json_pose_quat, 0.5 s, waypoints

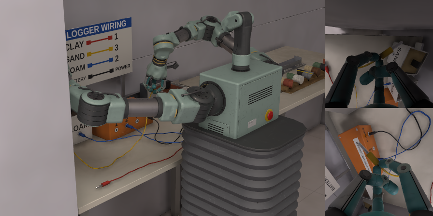R 478 2 1070, 36 -9 -93, -65 68 -32, 13, tips 0 28 100, 10 2 145, -6 -2 142. L 501 553 1070, 29 19 -94, 78 53 35, 15, tips 0 -28 103, 8 -3 143, -9 -3 143. Base. Camera -1025 1479 1821, 65 -66 -37, -72 -70 0
{"right": {"position": [0.478, 0.002, 1.070], "rotation": [0.153, -0.380, 0.905, -0.115], "gripper": 0.013, "thumb": [0.000, 0.028, 0.100], "index": [0.010, 0.002, 0.145], "middle": [-0.006, -0.002, 0.142]}, "left": {"position": [0.501, 0.553, 1.070], "rotation": [0.083, 0.461, 0.870, 0.154], "gripper": 0.015, "thumb": [0.000, -0.028, 0.103], "index": [0.008, -0.003, 0.143], "middle": [-0.009, -0.003, 0.143]}, "base": [0.000, 0.000, 0.000]}

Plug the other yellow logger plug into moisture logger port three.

{"right": {"position": [0.473, -0.011, 1.015], "rotation": [0.212, -0.490, 0.844, -0.059], "gripper": 0.000, "index": [0.003, 0.002, 0.142], "middle": [0.001, -0.003, 0.138]}, "left": {"position": [0.516, 0.539, 1.013], "rotation": [0.106, 0.588, 0.789, 0.143], "gripper": 0.000, "index": [-0.001, -0.002, 0.139], "middle": [0.000, -0.002, 0.139]}, "base": [0.000, 0.001, 0.000]}
